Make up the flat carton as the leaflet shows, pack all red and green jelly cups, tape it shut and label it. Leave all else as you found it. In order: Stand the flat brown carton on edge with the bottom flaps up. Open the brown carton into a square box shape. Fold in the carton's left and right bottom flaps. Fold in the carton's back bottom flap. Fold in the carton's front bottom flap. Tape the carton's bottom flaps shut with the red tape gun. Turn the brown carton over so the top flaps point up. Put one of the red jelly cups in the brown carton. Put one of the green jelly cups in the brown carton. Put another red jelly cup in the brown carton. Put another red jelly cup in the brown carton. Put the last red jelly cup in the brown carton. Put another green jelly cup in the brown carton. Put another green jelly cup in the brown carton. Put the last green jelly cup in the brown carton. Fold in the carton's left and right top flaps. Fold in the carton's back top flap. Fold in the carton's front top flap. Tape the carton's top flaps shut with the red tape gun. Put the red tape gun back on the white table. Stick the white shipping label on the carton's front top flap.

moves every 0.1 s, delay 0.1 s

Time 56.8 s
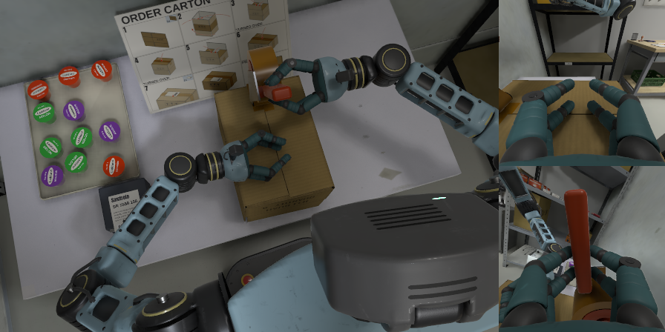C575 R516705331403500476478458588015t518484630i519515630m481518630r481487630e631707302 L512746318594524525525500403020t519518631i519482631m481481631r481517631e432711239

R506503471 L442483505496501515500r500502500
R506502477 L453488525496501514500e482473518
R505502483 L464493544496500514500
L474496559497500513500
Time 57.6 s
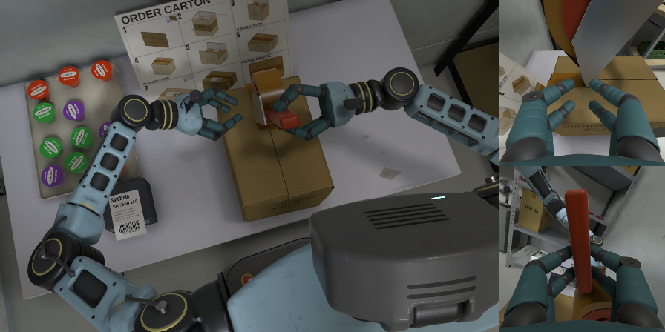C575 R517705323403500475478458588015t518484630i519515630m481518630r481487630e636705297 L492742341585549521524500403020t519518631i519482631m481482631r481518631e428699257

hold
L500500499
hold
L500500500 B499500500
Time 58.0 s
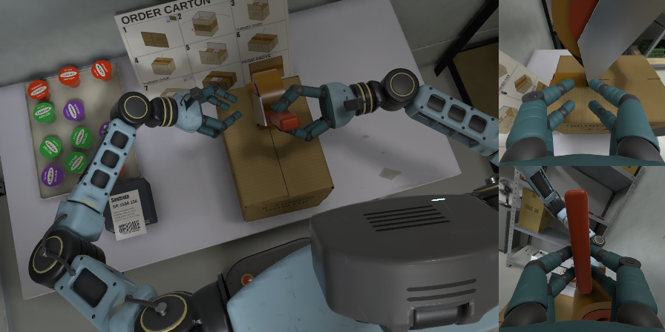C575 R517705323403500475478458588015t518484630i519515630m481518630r481487630e636705297 L492742341584549521524500403020t519518631i519482631m481482631r481518631e428699257

B492501500
B478502500
R501502497i499462473m499458470r499535476 B462503500
B449504500
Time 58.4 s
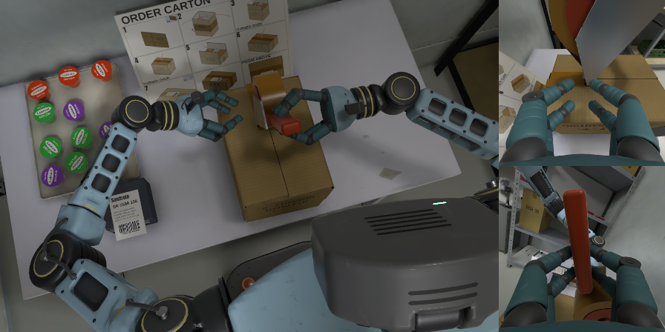C575 R520705314403500475478458588015t518484630i519515630m481518630r481487630e638705289 L494743332584549521524500403020t519518631i519482631m481482631r481518631e430699248

Ri499462473m499457470r499534477 B442505500
Ri499462472m499458469r499535476 B441506500
Ri499462472m499458469r499535476 B447505500
Ri499462472m499458469r499535475 B457504500
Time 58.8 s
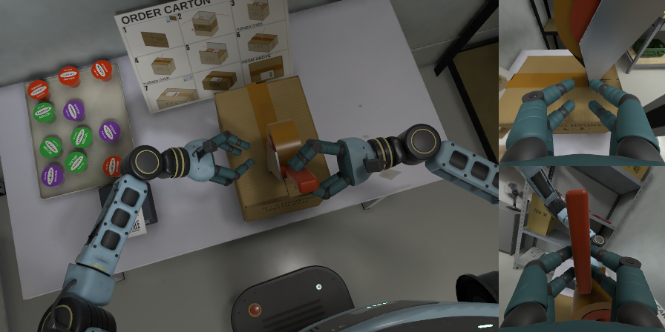C575 R526705291403500475478458588015t518484630i519515630m481518630r481486630e644705266 L500742309584549521524501403020t519518631i519482631m481482631r481518631e436699226

Ri499462472m499458470r499535475 B470502500
Ri499462472m499458470r499535475 B486501500
Ri499462472m499458470r499535475
Ri499462472m499458470r499535475
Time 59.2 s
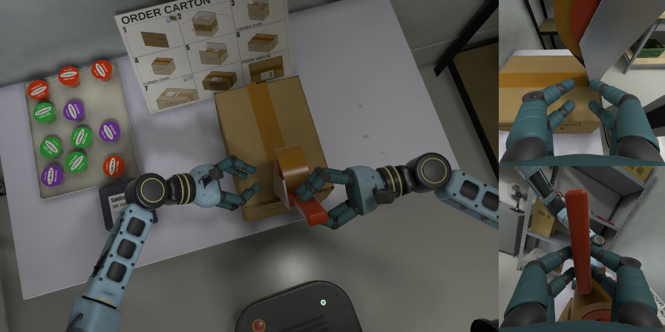C575 R527705284403500475478458588015t518484630i519515630m481518630r481486630e646705258 L501742302584549521524501403020t519518631i519482631m481482631r481518631e438699218

Ri499462472m499458470r499535476
Ri499462472m499458470r499535476
Ri499462472m499458470r499535476
Ri499462472m499458470r499535476
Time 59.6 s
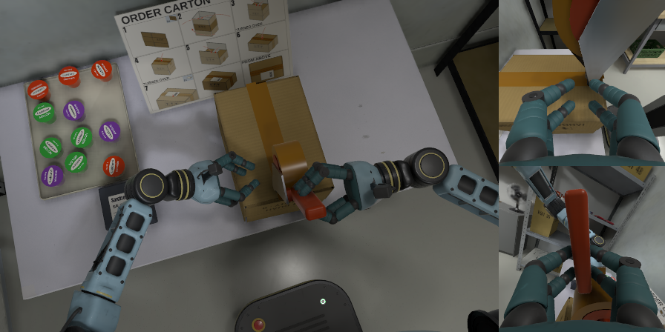C575 R527705285403500475478458588015t518484630i519515630m481518630r481487630e646705258 L501742303584549521524500403020t519518631i519482631m481482631r481518631e438699218

Ri499462472m499458470r499535476
Ri499462472m499458470r499535476
Ri499462472m499458470r499535476
Ri499462472m499458470r499535476
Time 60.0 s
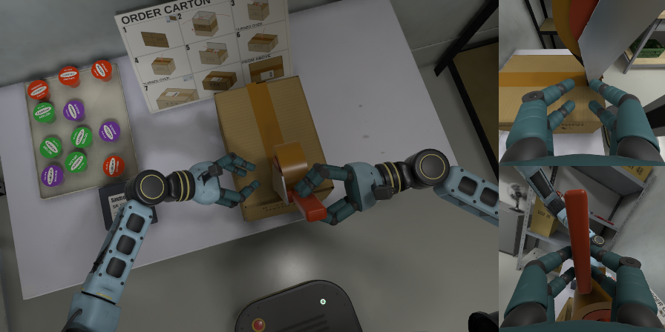C575 R527705285403500475478458588015t518484630i519515630m481518630r481487630e646705258 L501742303584549521524500403020t519518631i519482631m481482631r481518631e438699218

Ri499462472m499458470r498535476
Ri499462472m499458470r498535476
R501500498501500500500i499462472m499458470r498535476 L504501508
R504501495i499462472m499458470r498535476 L512504526
R506503492501500500500i499462472m499458470r498535476 L520508541500499501500
R507504488501500500500i499462472m499458470r498536476 L524512547
R507505484504500501500t501527486i498462472m499458470r498535476 L522515540500499501500
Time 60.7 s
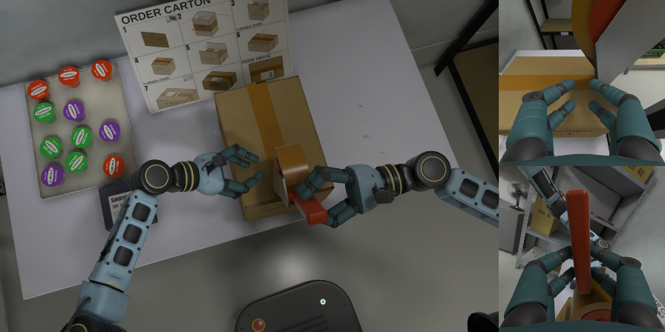C575 R528705283403500475478455587015t518484630i519515630m481518630r481486630e647705256 L506745314584550521524500403020t519518631i519482631m481482631r481518631e446701229

R507506479506500501500i498462472m499458470r498535476 L516516527
R507508475508500502500i498462472m499458470r498535476 L510516514
R507509471511500502500i498462472m499458470r498535476 L504514505
R507509469513500503500i498462472m499458470r498535476 L501512501
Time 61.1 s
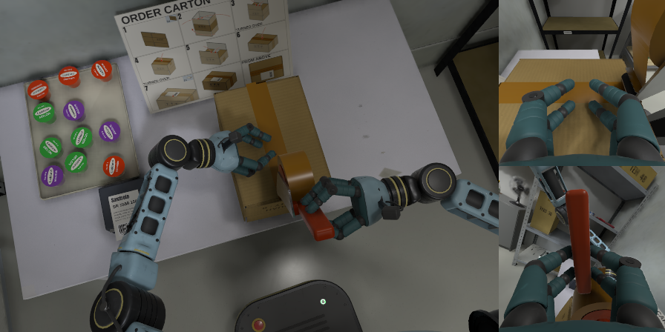C575 R530707276403500476479447583015t518484630i519515630m481517630r481486630e651704251 L511750322584550521524500403020t519518631i519482631m481482631r481518631e455702237

R507508470513500503500i498462472m499458470r498535476 L500507499
R506506473513499503500i498461472m499459470r498536475e508496483
R506506476512499503500i498461472m498460471r498537475e508495485
R506508475512499503500i498461472m498464473r498541472
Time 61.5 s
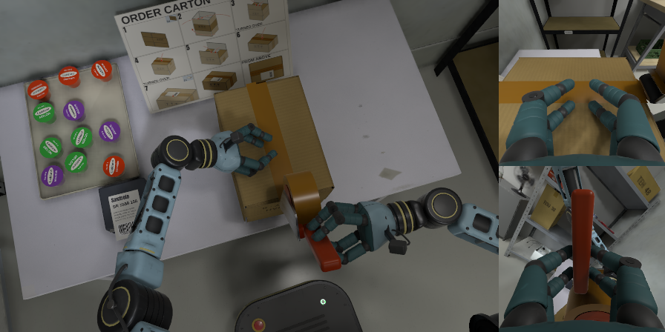C575 R533710266403500476482434573015t519484630i519515630m481514629r481483630e654703244 L511750322584549522525500403020t519518631i519482631m481482631r481518631e456702237

R507514469512500503500i498462472m498463473r498541472
R507521468513500503500i498462472m498463473r498541472
R506529474512500503500i499462472m499463473r498541472
R504530486511499503500i499462473m499463474r498541473 Lm500499501r500499501
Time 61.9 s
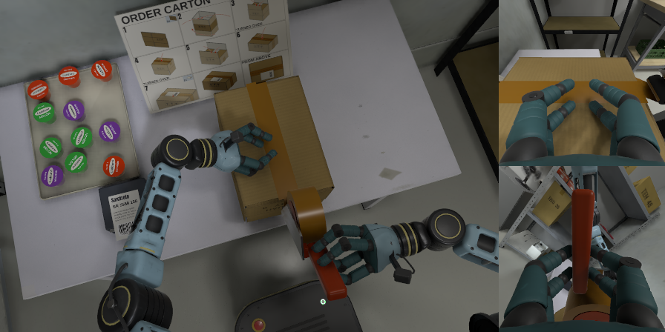C575 R535715256403500476484424563015t519484630i519515630m481514629r481483630e656702234 L511750322584549522525500403020t519518631i519482631m481482631r481519631e456702237

R500526499509499502500i499462473m499464474r499541473
R497517509510499502500i499461473m499464474r499541473
R496508512512500503500i499461473m499464474r499541473
R497506510513500503500i499461473m499464474r499541473
